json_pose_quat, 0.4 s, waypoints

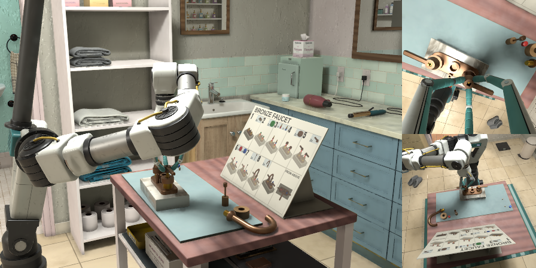R 440 -130 130, 0 -2 -100, -15 -99 2, 20, tips 0 -16 198, 15 8 199, -15 9 199. Base. Camera -34 -1403 581, 41 88 -25, 91 -42 -1
{"arm": {"position": [0.440, -0.130, 0.130], "rotation": [0.008, 0.997, -0.074, 0.000], "gripper": 0.020, "thumb": [0.000, -0.016, 0.198], "index": [0.015, 0.008, 0.199], "middle": [-0.015, 0.009, 0.199]}, "base": [0.000, 0.000, 0.000]}

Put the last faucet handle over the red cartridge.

{"arm": {"position": [0.441, -0.130, 0.114], "rotation": [0.008, 0.997, -0.074, -0.001], "gripper": 0.006, "thumb": [0.000, -0.005, 0.194], "index": [-0.001, -0.001, 0.193], "middle": [0.001, -0.001, 0.193]}}
